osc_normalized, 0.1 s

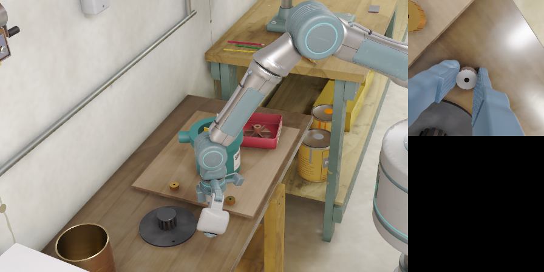R 504 377 14, -1 -1 -100, -60 80 0, 24. Base. Camera -58 1294 1017, 45 -70 -55, -86 -50 -6

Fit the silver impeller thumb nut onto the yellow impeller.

[-0.001, 0.001, 0.032, 0.000, 0.000, 0.000, 1.00, 0.000, 0.000, 0.000]
